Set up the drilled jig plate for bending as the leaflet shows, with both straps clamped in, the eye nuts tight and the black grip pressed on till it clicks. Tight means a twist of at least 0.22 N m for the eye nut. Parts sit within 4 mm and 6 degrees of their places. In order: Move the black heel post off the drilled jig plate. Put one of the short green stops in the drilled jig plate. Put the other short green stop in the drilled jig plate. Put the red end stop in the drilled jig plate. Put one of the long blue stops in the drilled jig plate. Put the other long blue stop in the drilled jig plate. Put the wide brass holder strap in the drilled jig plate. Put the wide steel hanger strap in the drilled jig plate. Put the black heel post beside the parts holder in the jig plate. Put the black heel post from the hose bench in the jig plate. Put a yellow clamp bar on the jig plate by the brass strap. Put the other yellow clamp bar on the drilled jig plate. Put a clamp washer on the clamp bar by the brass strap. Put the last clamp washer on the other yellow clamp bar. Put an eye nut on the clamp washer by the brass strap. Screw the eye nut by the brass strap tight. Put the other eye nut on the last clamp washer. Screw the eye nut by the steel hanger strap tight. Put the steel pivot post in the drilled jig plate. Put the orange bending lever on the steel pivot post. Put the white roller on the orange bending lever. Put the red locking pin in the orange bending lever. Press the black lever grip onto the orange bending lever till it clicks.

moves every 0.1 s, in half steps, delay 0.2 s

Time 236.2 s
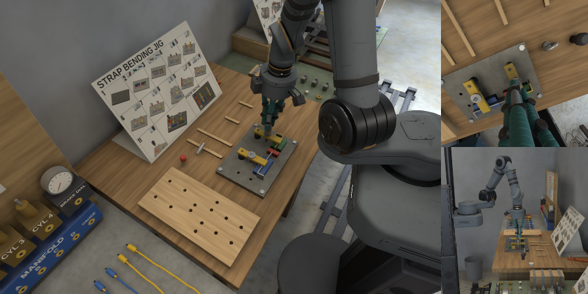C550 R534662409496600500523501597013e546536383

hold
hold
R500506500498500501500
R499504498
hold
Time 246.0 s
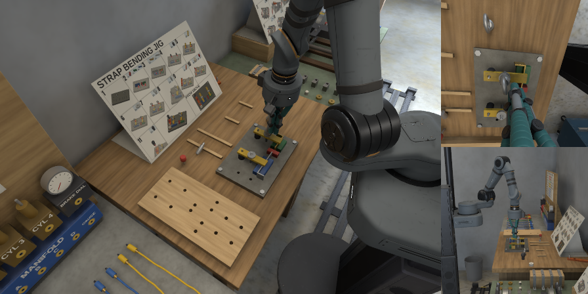C550 R534664403501600500595499530002e545537379

R477500516501494502500
R484496516
R491478511500498500500
R500460507500498500530
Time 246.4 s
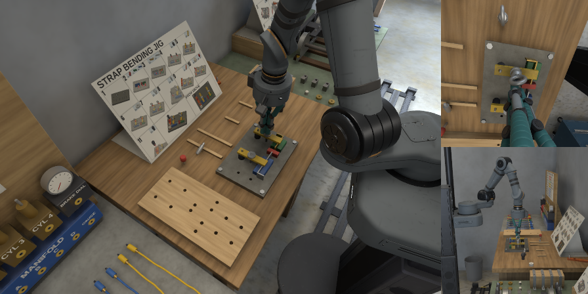C550 R531663405500600500594500533002e542538379

R515464507
R521476512
R519490514
R514498510
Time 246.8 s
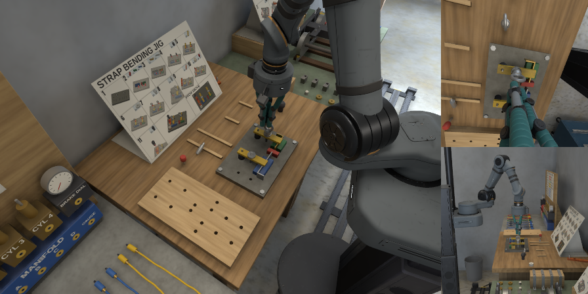C550 R533656407500600500594500534016e546534376

R508502504
R504500502
hold
R501500502
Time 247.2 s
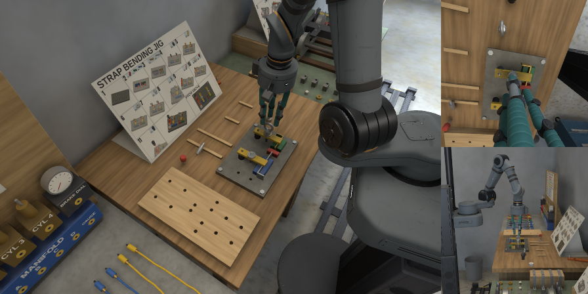C550 R535656408500600500594500534032e547534377

hold
hold
R500504500500516500500
R500506500500532500500
R499508498500542500500
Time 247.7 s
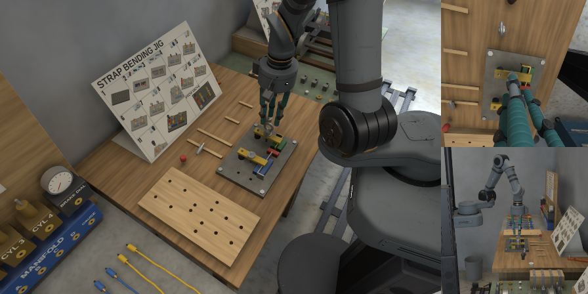C550 R535656409500600500597500526032e547534377

R499510498500548500500
R499516498500540500500
R500524500500526500500
R500526500501512502500
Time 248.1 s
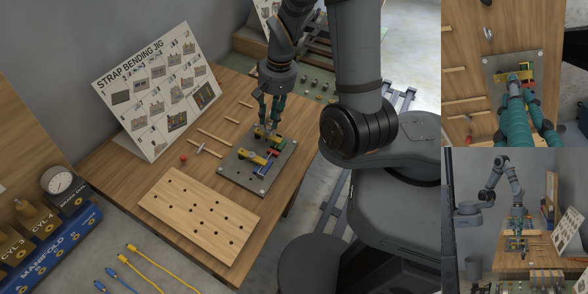C550 R535659408500600499600500497032e546535379

R500524500501502502468
R500514500
hold
R500500500
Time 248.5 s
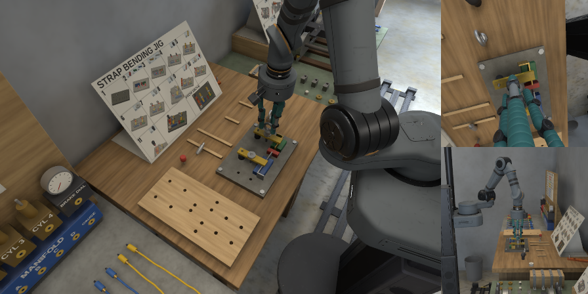C550 R535664408500600500600500492024e545538382

R501500502502500499500
hold
hold
hold
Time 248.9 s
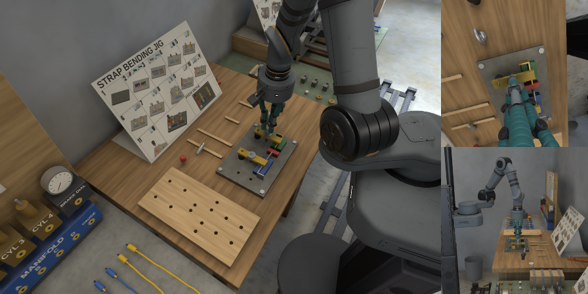C550 R534664408500600500600500492014e545538382

R503500505502504499500
R503500505502522499500
R502500506502542499500
R502500506502562499500
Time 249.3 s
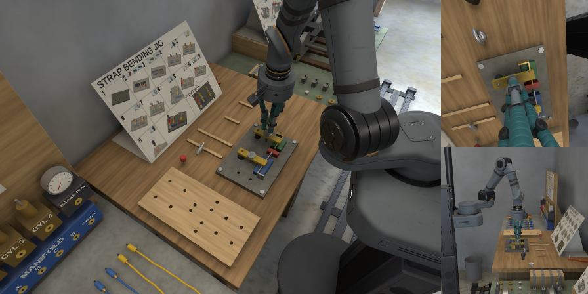C550 R534664408500600499599500485013e545538382

R502500506502576499500e503504486
R503500508501582497500
R503500508501582497500
R503500508501582497500
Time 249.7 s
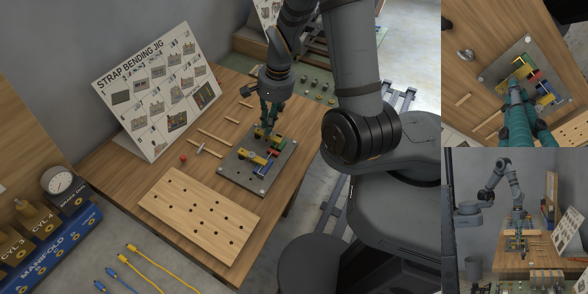C550 R534664408499600499572500431013e545539381

R505500507501582497500
R506500508501570497500
R506500505501556497500
R506500505501534497500
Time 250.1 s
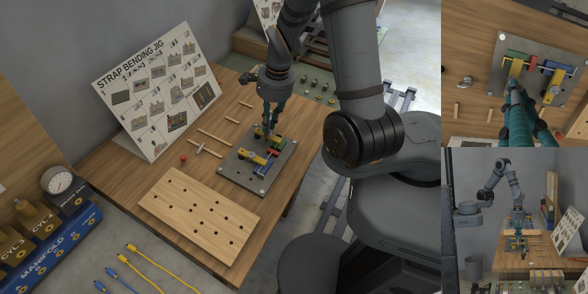C550 R534664409499600500531500405013e545540380

hold
hold
hold
hold
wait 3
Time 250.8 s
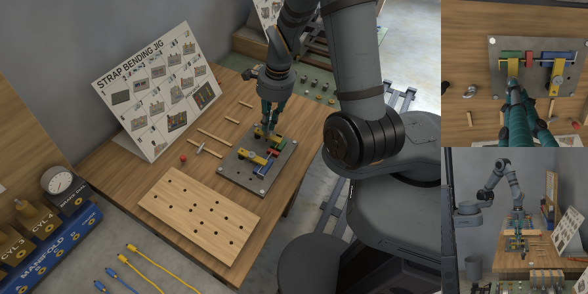C550 R534664409498600500518500402013e545540380

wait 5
R501500502500500500500
hold
hold
hold
R500500500500500500500
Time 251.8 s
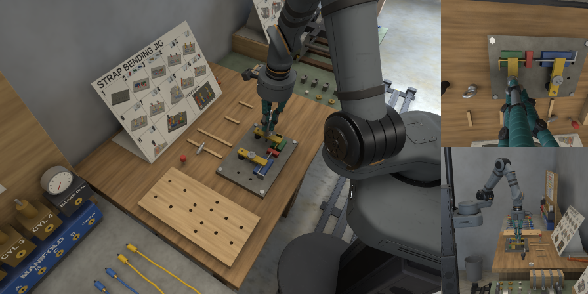C550 R534664409498600500519500402013e546540380

hold
hold
hold
R500500500500500500515
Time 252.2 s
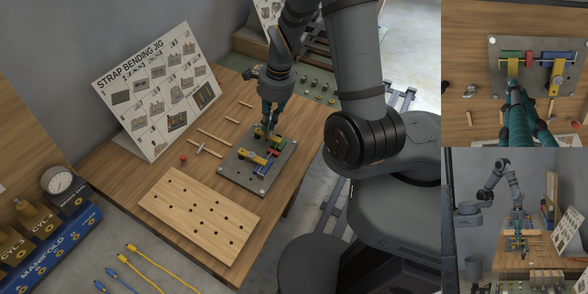C550 R534664409498600500519501402013e546540380

R500500500500500500511
hold
hold
hold
hold
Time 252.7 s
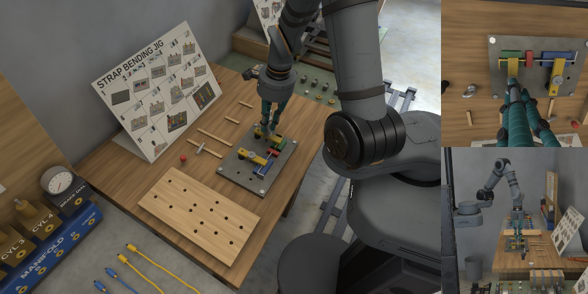C550 R533664409497600500519501402024e546540379

R500494500499502498500
R504474502499504496500
R506456508499500496506
R508454519501484497500
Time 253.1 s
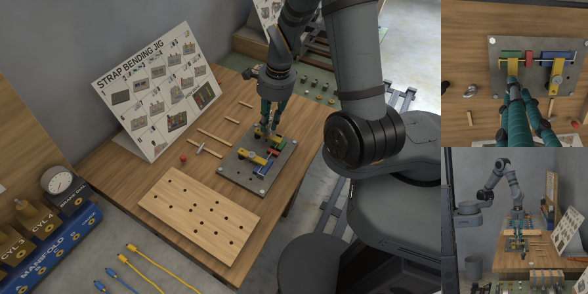C550 R534661409499600500518500402024e546538378

R511464536500464500500
R515490560498438501500
R519514580498420501500
R518522582500418500500
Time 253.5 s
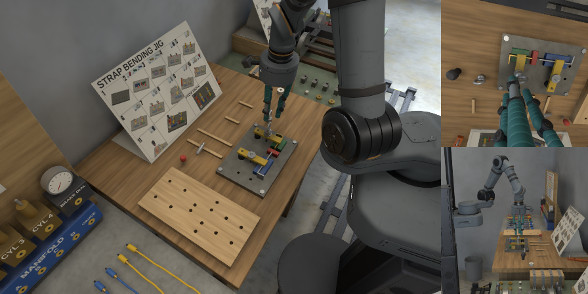C550 R537655419500600500551500414030e548536380

R518520575501422502500
R517520559501434502500
R513524547501450502500
R507532527503472501500
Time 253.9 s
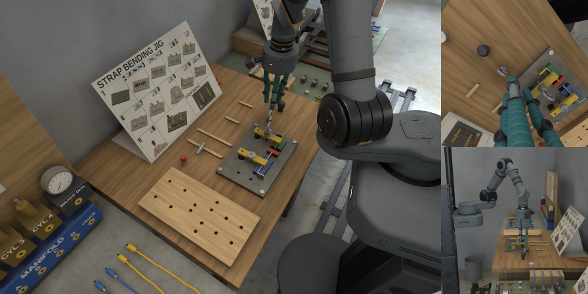C550 R540659433500600499586499449030e549541395

R502536511503490501500
R500528500
R499518498
R498510501
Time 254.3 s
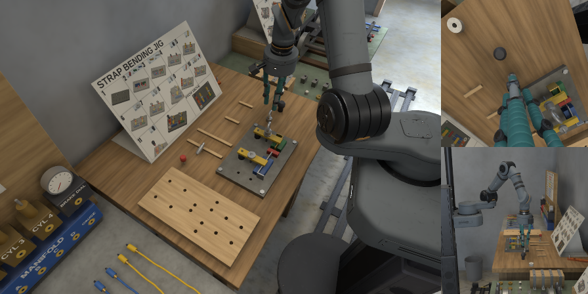C550 R541666437500600500592500461030e549546401

R500506500500500500500
hold
hold
R500502500
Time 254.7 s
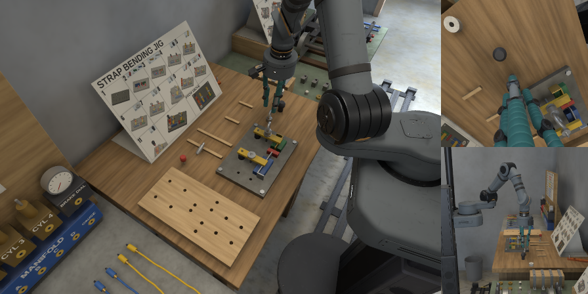C550 R541667437500600500592500461030e549546402

R499514498
R501528497500502500500
R501534497
R501534497
R500528500
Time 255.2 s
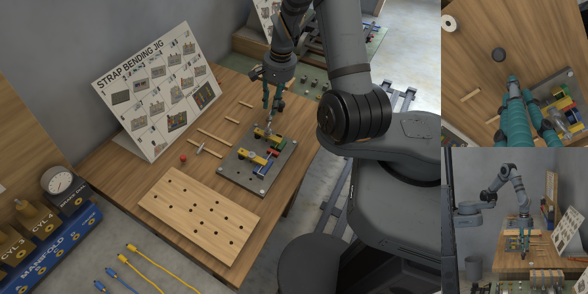C550 R541672436500600500592500460030e548550404

R500522500
R500512500
hold
hold
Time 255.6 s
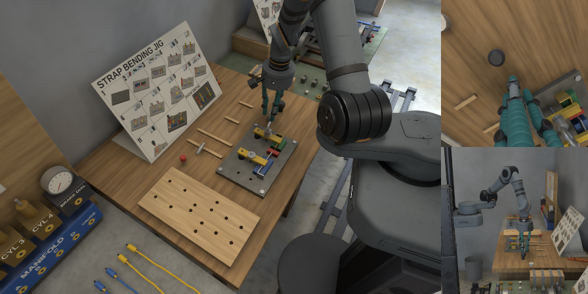C550 R541677436500600500592500460030e547553407

R500500500500500500476
hold
hold
hold
hold
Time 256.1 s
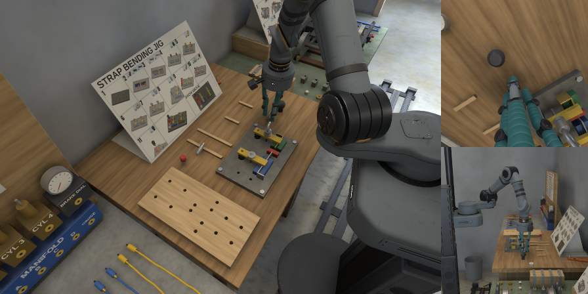C550 R541677436500600500592500460017e547553407

hold
hold
hold
hold
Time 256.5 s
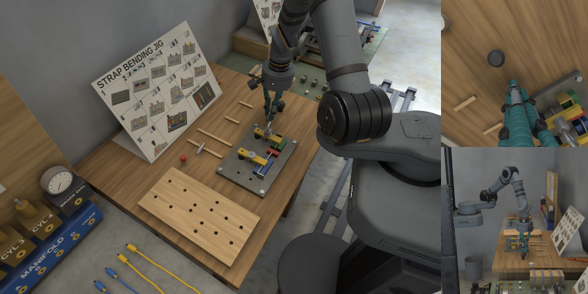C550 R541677436500600500592500460013e547553407

hold
R500480500
R500458500
R502448499
R502446499
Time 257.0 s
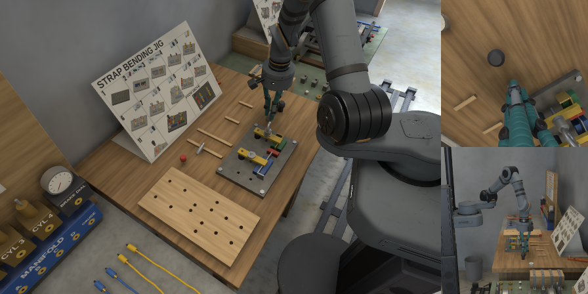C550 R541673436500600500592500460013e548550404

R500444500
R498444497
R494448487499498498500
R489452474499494498500
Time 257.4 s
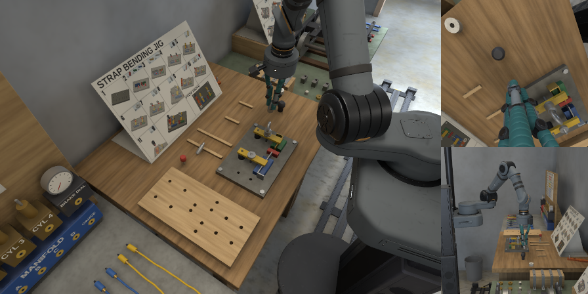C550 R541662436500600500592500460013e550542398

R477460445499488498500
R466468419499484498500
R462472402499480498500
R458472393499478498500
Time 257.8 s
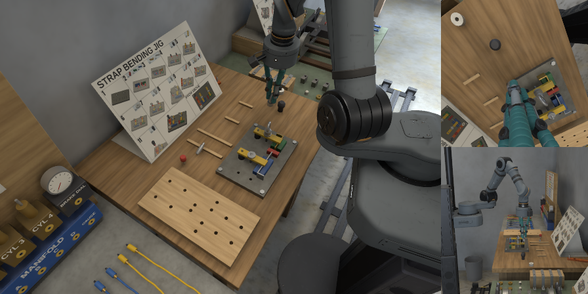C550 R537652427501600500594500466013e548535385

R458472393499478498500
R459474395498478497500
R463480404496480498500
R469488420497484499500
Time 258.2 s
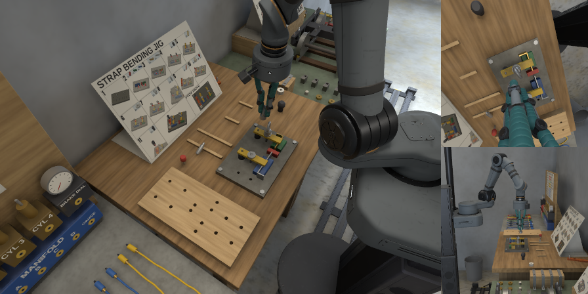C550 R527645401502600501599498484013e547530364

R477508443497490499500
R486528466497494499500
R491544484
R497548495500498500500
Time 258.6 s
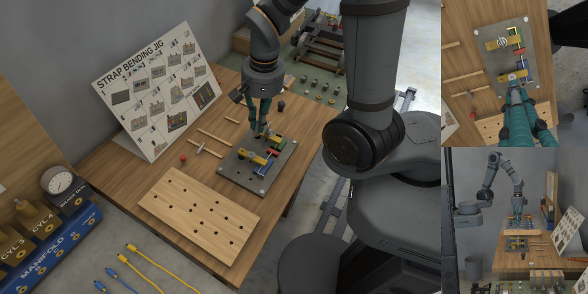C550 R522646388503600500600497493013e545529357

R500544500
R502538499
R500526500
R500514500
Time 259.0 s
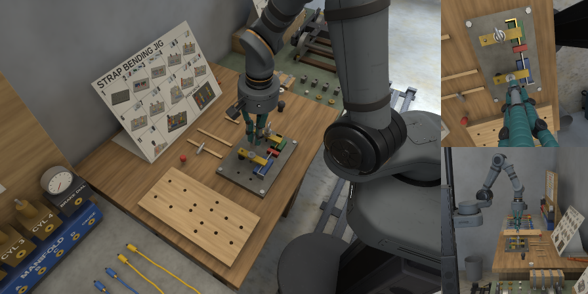C550 R522657387503600500600497494013e539533363

R500508500
R500504500
hold
hold
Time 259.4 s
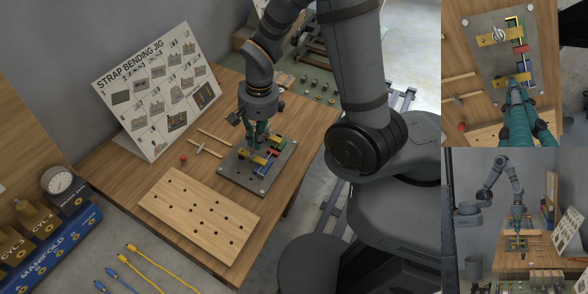C550 R521659387503600500600497494013e538535364

R498500501
R494500502
R494502502
R497506499
R500510500
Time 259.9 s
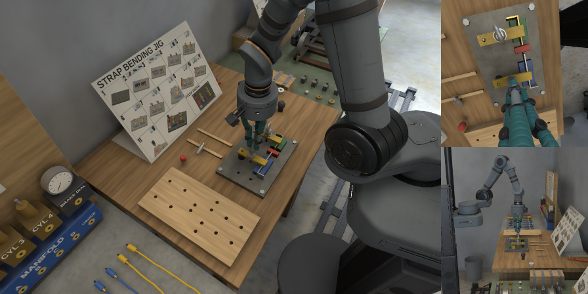C550 R521660387503600500600497494013e537535364

R500510500
R500510500
R500500500
hold
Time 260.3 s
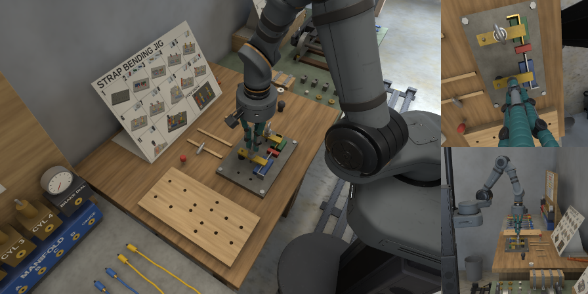C550 R521661387503600500600497494013e536536365

hold
hold
hold
hold
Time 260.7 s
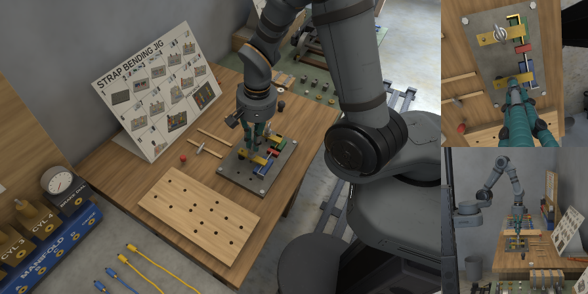C550 R521661387503600500600497494013e537536365

hold
R500498500498500501500
R501496497
R501500497498500501500
R502506499
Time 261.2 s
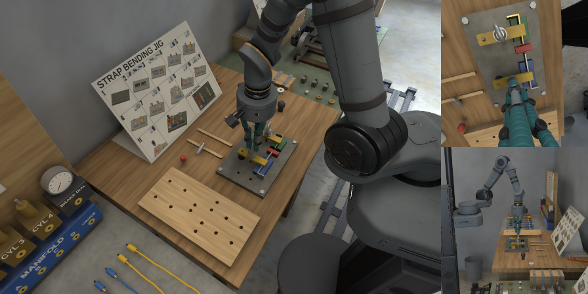C550 R521661387503600499600497494013e537535365

R502508499
R500508500
R500510500
R500510500
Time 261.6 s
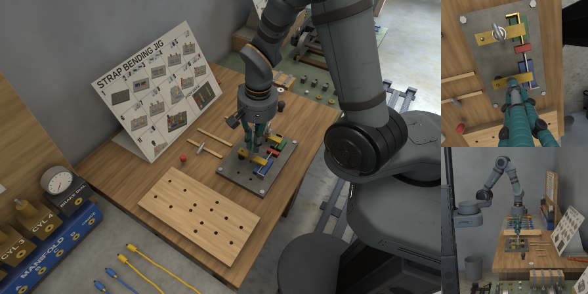C550 R521662387502600499600497494013e536536366

R500500500
hold
hold
hold
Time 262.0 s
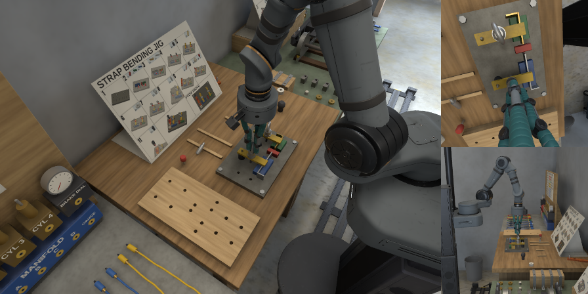C550 R521662387502600499600497494013e536536366

hold
hold
R500500500502524503500
R502500499503552505500
R501500497503582505500
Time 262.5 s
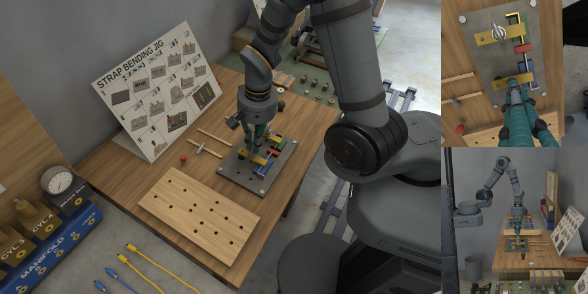C550 R521662387502600499599498487013e537536366

R499500498504604502500
R499500498503612501500
R499500498503612501500
R497500499503612501500
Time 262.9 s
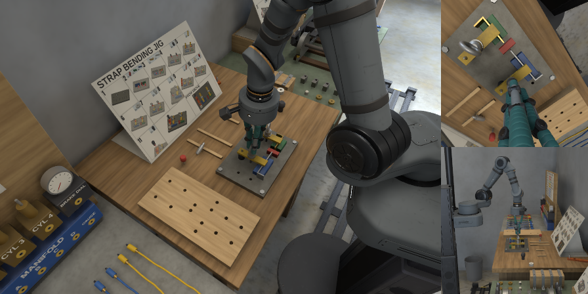C550 R520662386500600499565499424013e537537364

R498500501502614499500
R498500501502614499500
R498500501503610498500
R500500500502590496500
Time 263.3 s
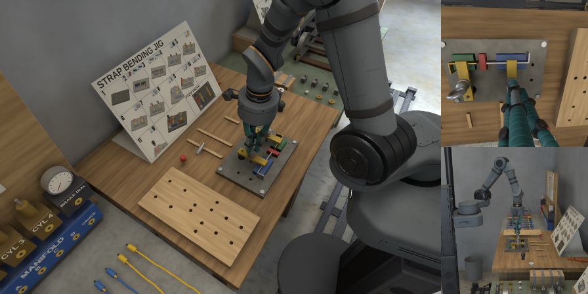C550 R520663386499600499484499401013e538537363

R501500502501564497515
R503500501501534497511
R501500502
hold
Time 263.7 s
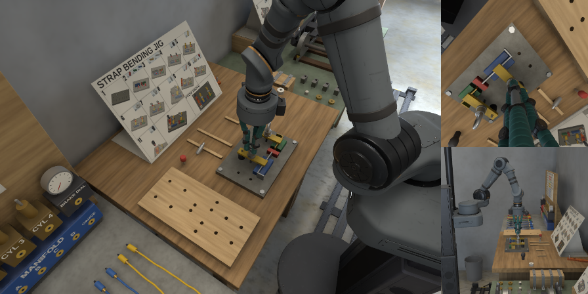C550 R519663386499600500439499421017e538538362

R497496499
R499478498
R504462502500500500476
R517466515
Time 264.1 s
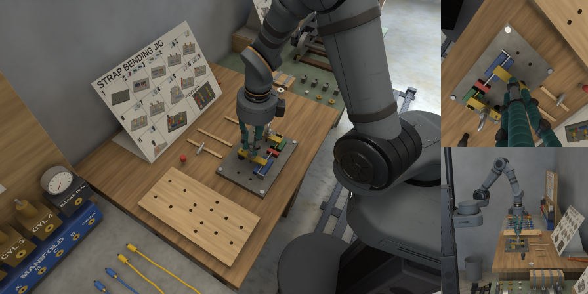C550 R519662386500600500438500422024e539537361

R530484526
R526510523
R514526513
R505520504
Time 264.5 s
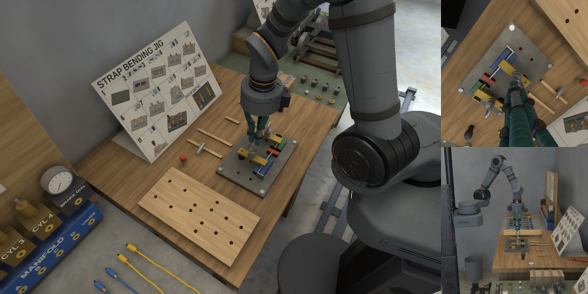C550 R524656390500600500438500422003e542535362

hold
hold
hold
R500514500
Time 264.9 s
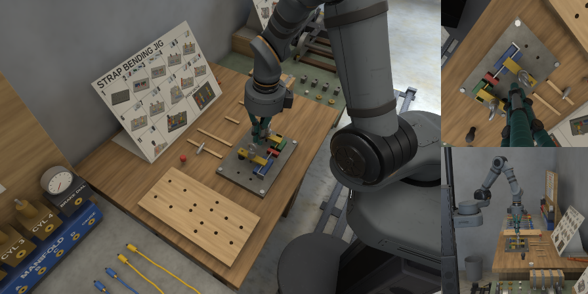C550 R525659391500600500438500422002e542536363

R500524500
R502516496500496500500
R506504488501490502500
R508500480501486502500
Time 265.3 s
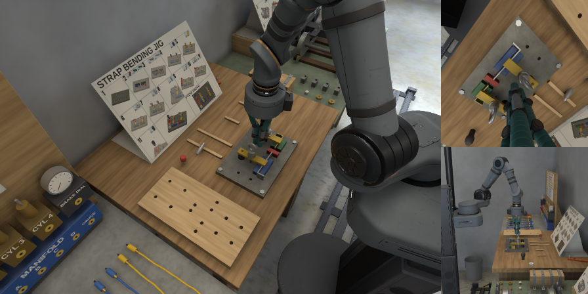C550 R525663390501600500439500421002e540538365

R506500474500482500500
R494500467500476500500
R484500463499472498500
R470500467499468498500
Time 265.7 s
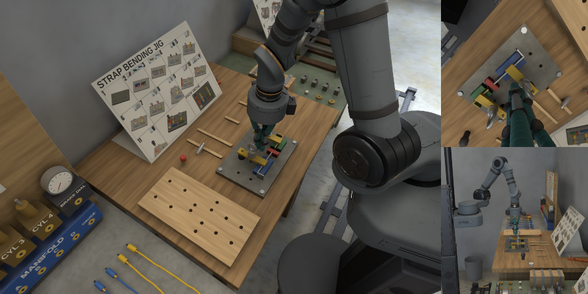C550 R526663386500600501448500415002e541537362

R458500481500468500500
R455502502500470500500
R459502518498470501500
R469500536499470503500
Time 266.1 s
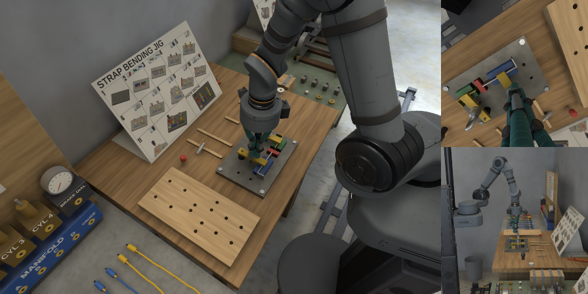C550 R519663380501600501470501405002e536538359

R483500546501470502500
R503500547501470502500
R520500542498470501500
R534500532501470502500
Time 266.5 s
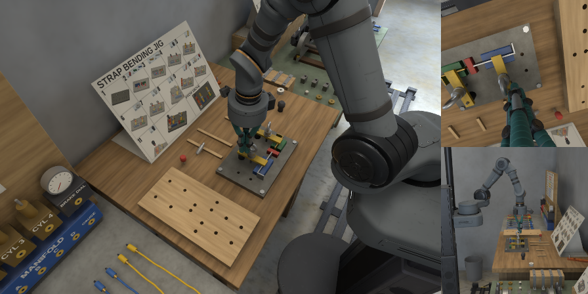C550 R514663388501600501492501400002e534539365

R545500515500470500500
R547500494502470499500
R540500477500470500500
R527500465499470498500
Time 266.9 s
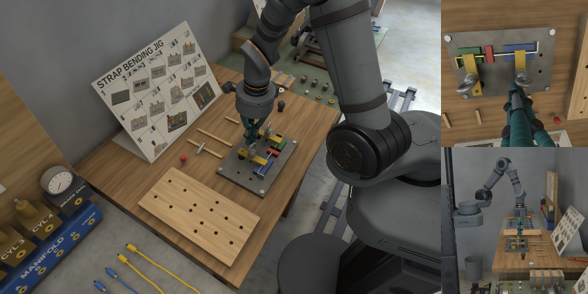C550 R523663392499600501519501402002e539537368

R515502455498470497500e507494468
R497502453499470498500e502498460
R480500458500470500500e492502467
R465500473502470499500e482504474
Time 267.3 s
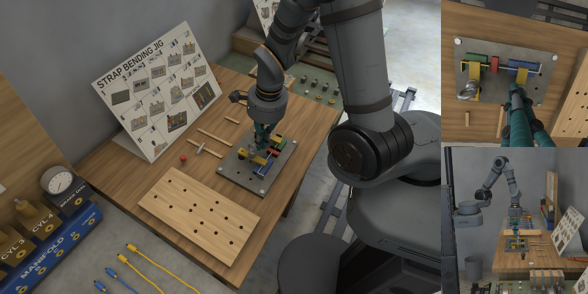C550 R526663386499600500538500408002e541537363

R456500489500470500500
R454500507498470501500
R460500523498470501500
R473502538499470503500
